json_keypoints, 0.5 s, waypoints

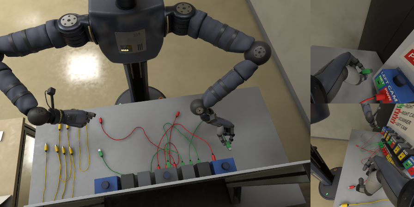R 321 -255 227, -43 16 -89, 35 94 0, 14, tips 17 27 106, 17 68 108, 6 44 74, -10 41 66, -21 39 60. L 551 375 205, 78 10 -62, 12 -99 0, 4, tips 16 -33 125, 16 -60 126, 7 -45 63, -10 -43 57, -22 -42 51. Base. Camera 709 10 1108, -40 7 -91, 15 99 1
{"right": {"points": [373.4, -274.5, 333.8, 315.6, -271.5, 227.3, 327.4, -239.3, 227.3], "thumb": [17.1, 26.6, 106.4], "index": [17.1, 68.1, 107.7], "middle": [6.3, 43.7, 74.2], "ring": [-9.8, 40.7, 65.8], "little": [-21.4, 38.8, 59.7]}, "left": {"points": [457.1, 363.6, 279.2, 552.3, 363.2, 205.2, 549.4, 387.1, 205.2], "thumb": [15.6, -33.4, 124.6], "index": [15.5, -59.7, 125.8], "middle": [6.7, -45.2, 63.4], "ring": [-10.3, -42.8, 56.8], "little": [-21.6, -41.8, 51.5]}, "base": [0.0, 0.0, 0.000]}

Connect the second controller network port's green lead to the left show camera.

{"right": {"points": [373.5, -275.0, 333.8, 315.5, -272.4, 227.3, 327.6, -239.6, 227.3], "thumb": [17.0, 25.8, 105.9], "index": [17.0, 68.1, 107.7], "middle": [6.2, 44.0, 73.9], "ring": [-9.9, 40.7, 65.4], "little": [-21.2, 38.8, 59.8]}, "left": {"points": [485.5, 347.8, 253.5, 574.6, 338.8, 173.1, 574.2, 358.8, 172.9], "thumb": [17.6, -45.4, 121.6], "index": [17.5, -48.7, 122.8], "middle": [6.6, -45.2, 63.3], "ring": [-10.7, -43.2, 56.2], "little": [-21.1, -41.8, 51.6]}, "base": [0.1, 0.0, -0.001]}
